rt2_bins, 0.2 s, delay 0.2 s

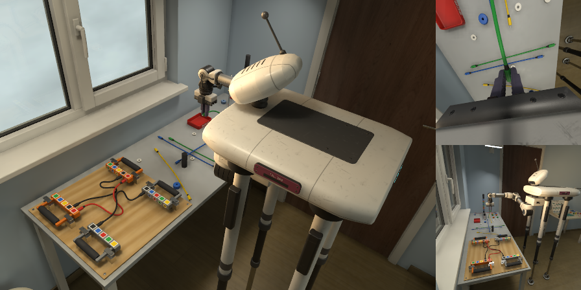R 644 -363 248, -1 -1 -100, -100 1 1, 12. Base. Camera -240 837 1155, 44 -67 -60, -80 -59 7

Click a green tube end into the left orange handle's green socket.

0 133 147 168 130 129 128 255 128 128 128
